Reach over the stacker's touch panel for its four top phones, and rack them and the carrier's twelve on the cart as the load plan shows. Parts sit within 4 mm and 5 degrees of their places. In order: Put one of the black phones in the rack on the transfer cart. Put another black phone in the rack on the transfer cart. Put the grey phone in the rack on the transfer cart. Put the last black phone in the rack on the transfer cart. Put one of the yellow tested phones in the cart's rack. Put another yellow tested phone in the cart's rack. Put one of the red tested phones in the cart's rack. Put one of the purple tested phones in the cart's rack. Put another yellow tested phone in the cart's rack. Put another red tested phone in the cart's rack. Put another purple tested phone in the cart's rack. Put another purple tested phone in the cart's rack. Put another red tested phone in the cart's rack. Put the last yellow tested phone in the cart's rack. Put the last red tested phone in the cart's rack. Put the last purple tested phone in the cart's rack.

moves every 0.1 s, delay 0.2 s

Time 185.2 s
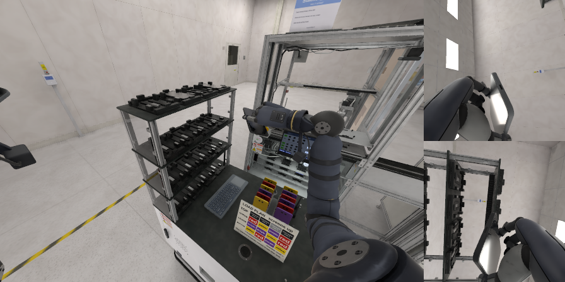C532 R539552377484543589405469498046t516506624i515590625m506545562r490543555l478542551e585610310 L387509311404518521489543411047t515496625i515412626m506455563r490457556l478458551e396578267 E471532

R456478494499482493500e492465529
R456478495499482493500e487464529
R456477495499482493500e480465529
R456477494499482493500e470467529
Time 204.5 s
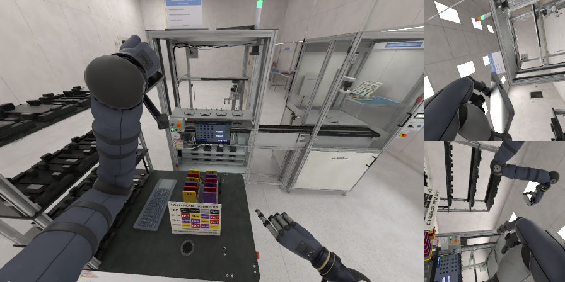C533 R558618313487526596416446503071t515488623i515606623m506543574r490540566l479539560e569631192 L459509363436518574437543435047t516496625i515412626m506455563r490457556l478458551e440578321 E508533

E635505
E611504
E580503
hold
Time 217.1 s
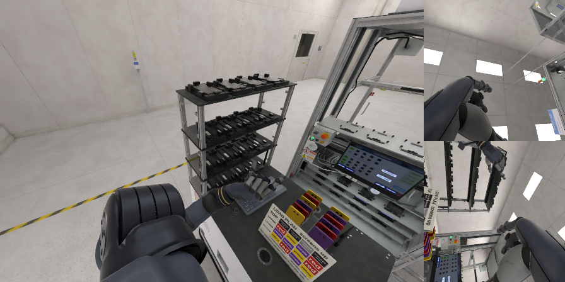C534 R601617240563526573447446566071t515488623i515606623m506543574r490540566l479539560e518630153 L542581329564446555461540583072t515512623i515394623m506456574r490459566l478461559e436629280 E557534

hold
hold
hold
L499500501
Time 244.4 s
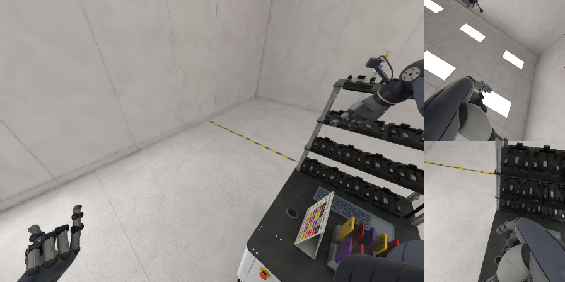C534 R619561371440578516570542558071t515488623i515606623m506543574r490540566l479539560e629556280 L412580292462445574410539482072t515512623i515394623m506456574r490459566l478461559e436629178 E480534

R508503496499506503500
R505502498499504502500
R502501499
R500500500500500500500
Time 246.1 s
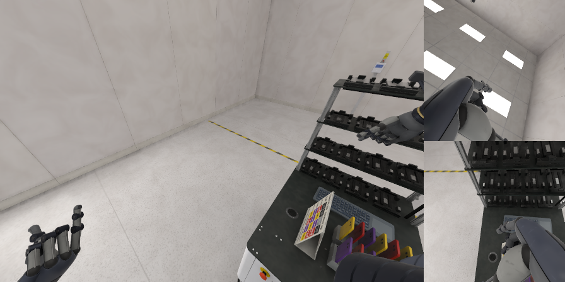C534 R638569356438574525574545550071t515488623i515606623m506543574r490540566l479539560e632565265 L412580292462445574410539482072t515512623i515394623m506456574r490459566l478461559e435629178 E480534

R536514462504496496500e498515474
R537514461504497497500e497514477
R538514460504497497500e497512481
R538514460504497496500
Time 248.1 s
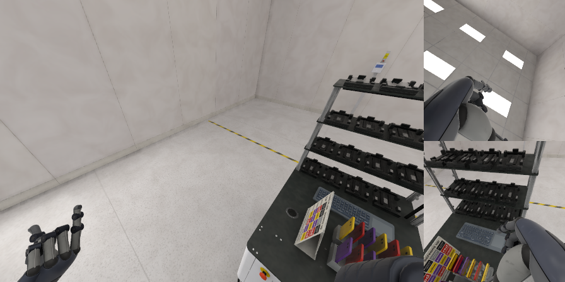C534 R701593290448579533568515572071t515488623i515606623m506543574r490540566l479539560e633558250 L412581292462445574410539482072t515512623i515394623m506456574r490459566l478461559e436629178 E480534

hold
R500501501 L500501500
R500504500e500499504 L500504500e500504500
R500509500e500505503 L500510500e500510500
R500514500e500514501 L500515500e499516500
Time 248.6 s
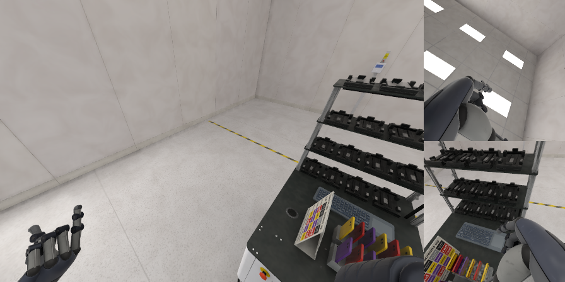C534 R701593290448579533568515572071t515488623i515606623m506543574r490540566l479539560e633558250 L412581292462445574410539482072t515512623i515394623m506456574r490459566l478461559e436629178 E480534

R500519500e500520500 L500519500e499520500
R499523500e500523500 L500523500e501522500
R499527500e500525500 L499527500e503522500
R500525500e500523500 L499525500e502521500
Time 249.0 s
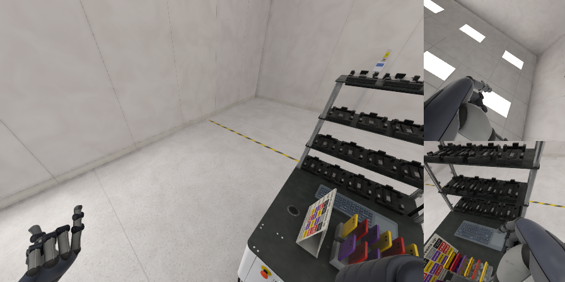C534 R701593290448579533568515572071t515488623i515606623m506543574r490540566l479539560e633556251 L412581292462445574410539482072t515512623i515394623m506456574r490459566l478461559e436628178 E480534

R500522500e500521500 L500521500e500520500
R500520500e500520501 L500520500e500520500
R499520500e500520501 L500521500e500520500
R499519500e500520500 L499520500e500520500
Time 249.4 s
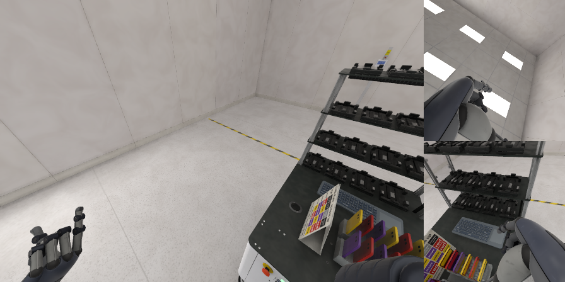C534 R701595290447579533568516572071t515488623i515606623m506543574r490540566l479539560e633557251 L412582292462445574410539482072t515512623i515394623m506456574r490459566l478461559e436628178 E480534

R500519500e500519500 L499519500e499520500
R500520500e500520500 L500520500e500520500
R500520500e500520500 L500520500e500520500
R499519500e500519500 L500519500e500520500
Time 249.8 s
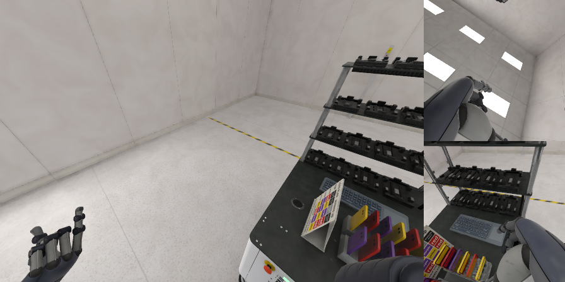C534 R701595290448579533568516572071t515488623i515606623m506543574r490540566l479539560e633557251 L412582292462445574410539482072t515512623i515394623m506456574r490459566l478461559e436628178 E480534

R499519500e500520500 L500520500e500520500
R500519500e500520500 L500519500e499520500
R500520499e500520500 L499520500e499520500
R500520500e500520500 L499520500e500520500
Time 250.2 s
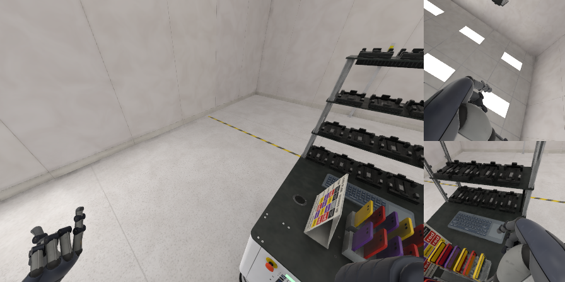C534 R701595290447579533568516572071t515488623i515606623m506543574r490540566l479539560e633557251 L412582292462445574410539482072t515512623i515394623m506456574r490459566l478461559e436628178 E480534

R499519500e500519500 L500519500e500520500
R500519500e500519500 L500519500e500520500
R500520500e500520500 L500521500e500520500
R499520500e500520500 L500520499e500520500
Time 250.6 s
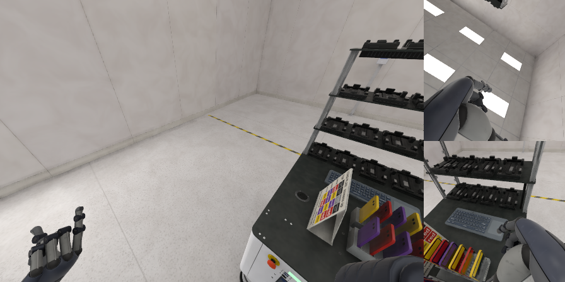C534 R701594290447579533568516572071t515488623i515606623m506543574r490540566l479539560e633557251 L412582292462445574410539482072t515512623i515394623m506456574r490459566l478461559e436628178 E480534

R499519500e500520500 L500519500e500520500
R500516500e500518500 L500517500e498520500
R500512500e500515500 L500513500e497519500
R499507500e500509500 L499507500e498511500
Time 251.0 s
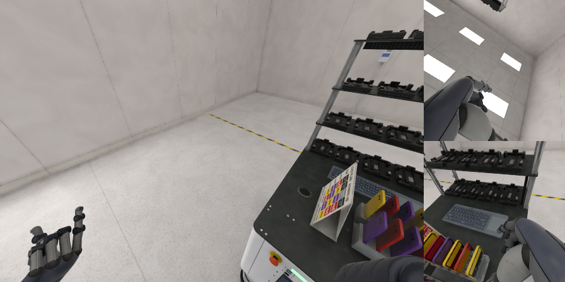C534 R701594290447579533568516572071t515488623i515606623m506543574r490540566l479539560e633557251 L412582292461445574410539482072t515512623i515394623m506456574r490459566l478461559e436628178 E480534

Le499503500
L500500499
hold
hold
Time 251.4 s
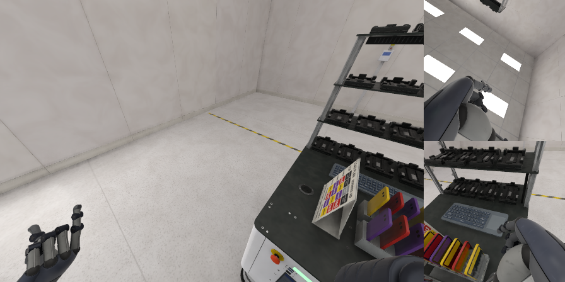C534 R701593290448579533568515572071t515488623i515606623m506543574r490540566l479539560e633558250 L412580292462445574410539482072t515512623i515394623m506456574r490459566l478461559e435629178 E480534

hold
R499511501
R498523502
R497532504
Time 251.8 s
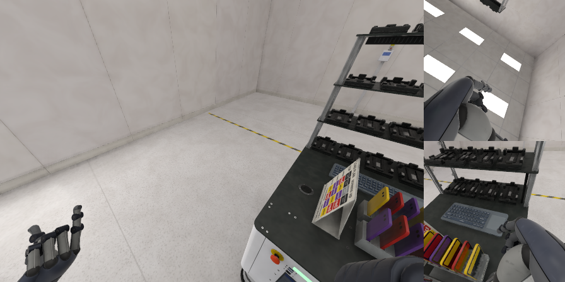C534 R701593290448579533568515572071t515488623i515606623m506543574r490540566l479539560e633558250 L412580292462445574410539482072t515512623i515394623m506456574r490459566l478461559e436629178 E480534

R497533505
R497531504499500500500
R497525503
R498514501
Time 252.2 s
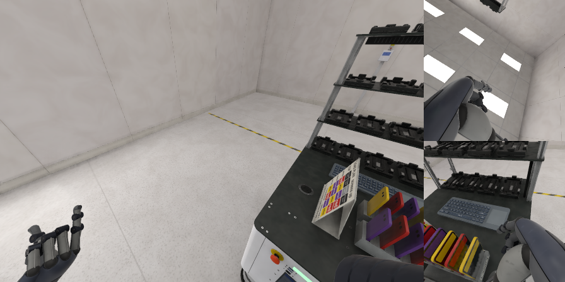C534 R700606292447578533568516572071t515488623i515606623m506543574r490540566l479539560e632568249 L412580292462445574410539482072t515512623i515394623m506456574r490459566l478461559e435629178 E480534

R499504500
hold
hold
R500500500
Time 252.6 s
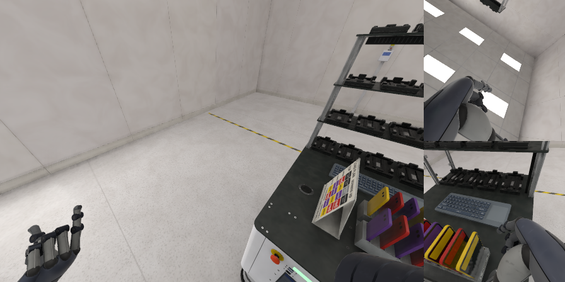C534 R699612293448579532568516572071t515488623i515606623m506543574r490540566l479539560e631573249 L412581292462445574410539482072t515512623i515394623m506456574r490459566l478461559e435629178 E480534

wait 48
R494510504
R487521508
R483526510
R483525511501499499500
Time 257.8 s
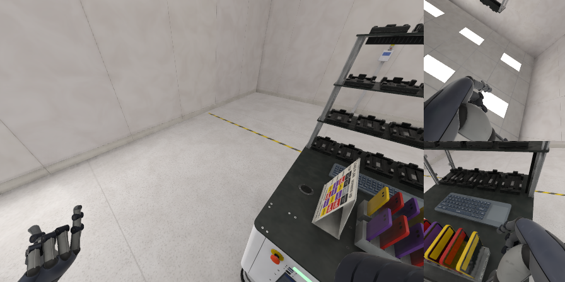C534 R698613293448579532568516571071t515488623i515606623m506543574r490540566l479539560e631576248 L412581292462445574410539482072t515512623i515394623m506456574r490459566l478461559e436629178 E480534

R484522509
R486517506
R492510503
hold
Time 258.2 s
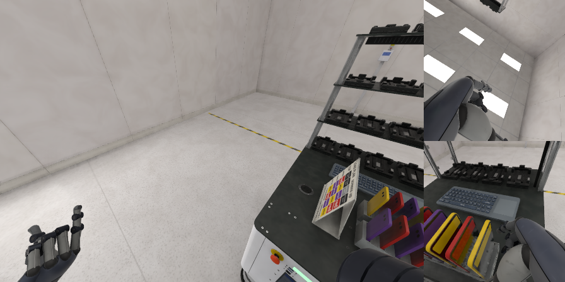C534 R691624298448579532568515572071t515488623i515606623m506543574r490540566l479539560e625591245 L412581292462445574410539482072t515512623i515394623m506456574r490459566l478461559e435629178 E480534

hold
hold
Rt500502501i500498501
Rt500516502i500484502
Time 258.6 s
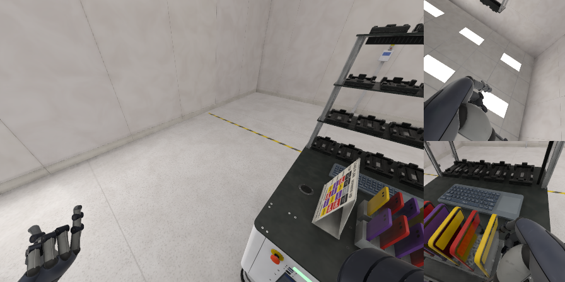C534 R689626299448579532568515572071t515488623i515606623m506543574r490540566l479539560e623594244 L412581292462445574410539482072t515512623i515394623m506456574r490459566l478461559e436629178 E480534

Rt500518502i500481502
hold
Rt500510500i500502500
Rt499500500i500497501
Rt500509500i501486501m500500498r500500498l500501498 L499500500
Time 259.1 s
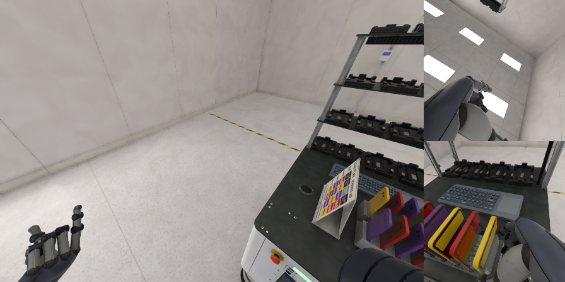C534 R689626299448579532568515572049t516504625i515593625m506543574r490540566l479539560e623594244 L412581292462445574410539482072t515512623i515394623m506456574r490459566l478461559e435629178 E480534

Rt500516499i501473499m500500497r500500497l500500497
R499500500t501524498i502470499m500500497l501500497
Ri501472499m500500497r500500497l501500497
Rt502525498m500500497r500500497
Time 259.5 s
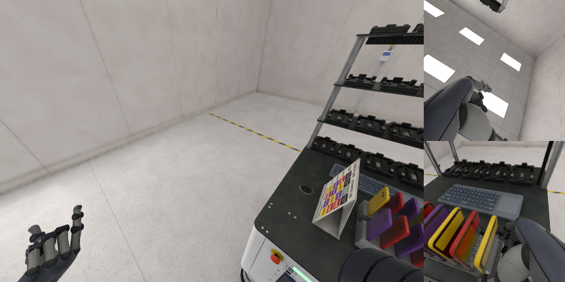C534 R689626299448579532568515572046t515506625i515592625m506543573r490540565l479539558e623594244 L412581292462445574410539482072t515512623i515394623m506456574r490459566l478461559e435629178 E480534

Ri502472498m500500497l500500498
Rt502524498m500500497r500500497l500500498
Rm500500497l500501498
R499498499
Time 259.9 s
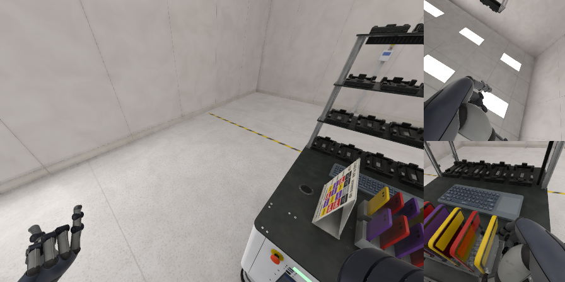C534 R689626299448579532568515572045t515507625i515592625m506543569r490540561l479539555e623594244 L412581292462445574410539482072t515512623i515394623m506456574r490459566l478461559e435629178 E480534

R499486499m500500497r500501497l500501498
R499470499
R499459499
R499456499i501472498m500501498r500501499l500501499
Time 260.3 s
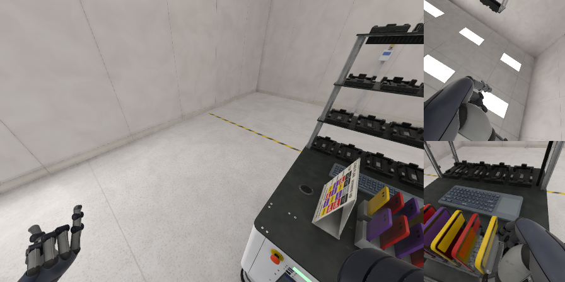C534 R689623298448579532568515572045t514507625i516592625m506543565r490540558l479540553e623593244 L411580292462445574410539482072t515512623i515394623m506456574r490459566l478461559e435629178 E480534

R499455500
R499455501
R498455502499499500500r499501499
R495454504498498499500
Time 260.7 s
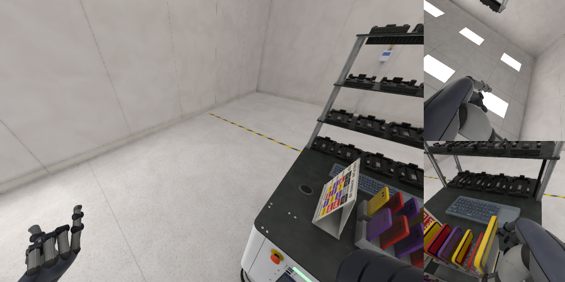C534 R689604298448579532568515572046t515507625i515591625m506544563r490541557l478541551e626588243 L412581292462445574410539482072t515512623i515394623m506456574r490459566l478461559e435629178 E480534

R486455509497496496500
R477457514495493493500
R469464519494490490500
R464470522493488488500e502490495
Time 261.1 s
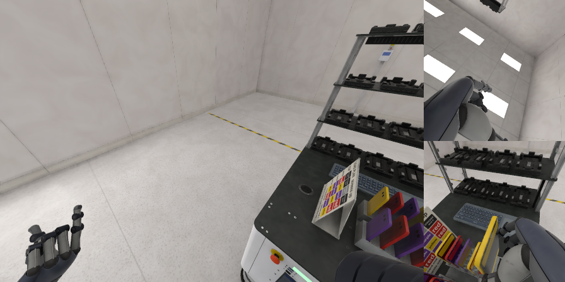C534 R685586301450582527565515574046t515507625i514591625m506544563r490542556l478542551e629580243 L412581292462445574410539482072t515512623i515394623m506456574r490459566l478461559e435629178 E480534

R462475523492488488500e502486491
R462478522492488487500e503480489
R462480522493489486500e503483495
R462482523494489486500e503487503
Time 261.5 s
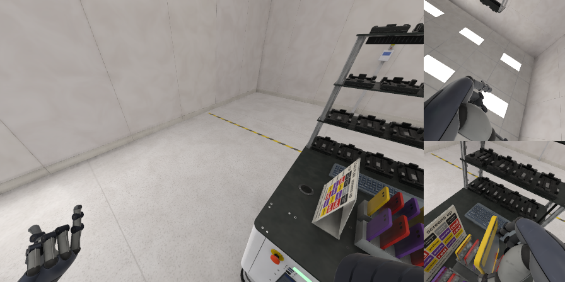C534 R671574310463592510555513583046t515507625i514591625m506544563r490542556l478542551e630575242 L412581292461445574410539482072t515512623i515394623m506456574r490459566l478461559e435629178 E480534

R463484523496489486500
R464486522496489485500
R465487521497489485500
R466489521498490485500
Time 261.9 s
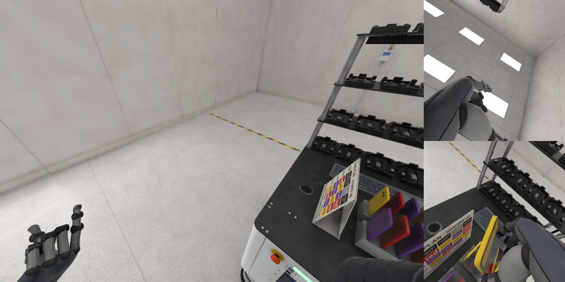C534 R656566319484599497543509590046t515507625i514591625m506544563r490542556l478542551e631569242 L412580292461445574410539482072t515512623i515394623m506456574r490459566l478461559e435629178 E480534

R467492520500490484500
R468495520500489484500
R469498519501489485500e501498510
R471501518502489485500
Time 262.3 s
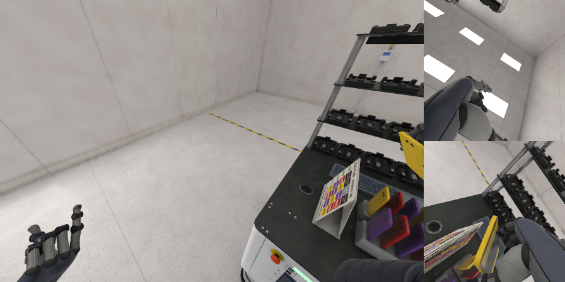C534 R642563328509599494530503595046t516507625i515591625m506544563r490542556l478542551e632565246 L412580292461445574410539482072t515512623i515394623m506456574r490459566l478461559e435629178 E480534

R473503517503488485500
R475505517504488486500
R479505514504490488500
R483505511503492490500
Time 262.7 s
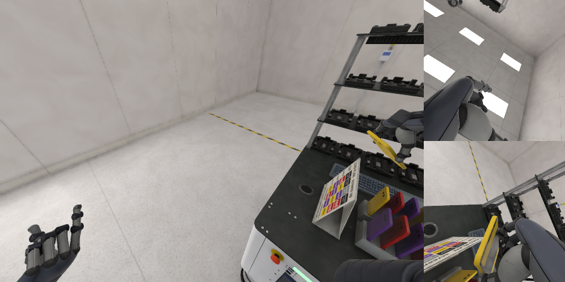C534 R631563336532595500513495599046t516507625i515591625m506544563r490542556l478542551e633563249 L412580292462445574410539482072t515512623i515394623m506456574r490459566l478461559e435629178 E480534

R490503506502495494500
R496500502
hold
hold
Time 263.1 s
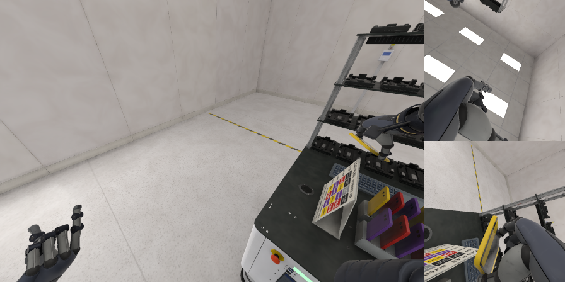C534 R625565340543590507502491600046t516506625i515591625m506544563r490542556l478542551e633563249 L412580292461445574410539482072t515512623i515394623m506456574r490459566l478461559e435629178 E480534

Rt499525497m500501500r500501500
hold
B500500505
B500500518
R499499500 B500500536
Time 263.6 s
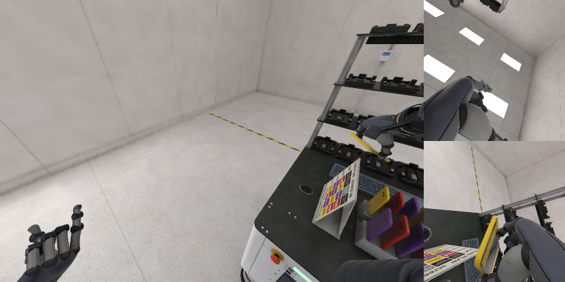C534 R625565340542590508502491600047t515506625i515591625m506545563r490543556l478542551e633563249 L412580292462445574410539482072t515512623i515394623m506456574r490459566l478461559e435629178 E480534

R497499501 L499501499 B500500552
R497499502 L498501499 B500500563
B500500567
B500500566
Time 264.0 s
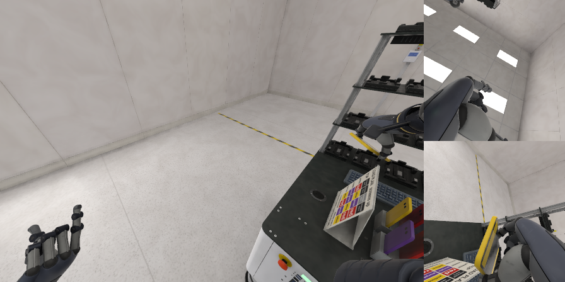C534 R625565340542590508502490599047t514506624i515591625m506545563r490543556l478542551e633563249 L412580292462445574410539482072t515512623i515394623m506456574r490459566l478461559e435629178 E480534

B500500559
B500500547
B500500530
B500500513
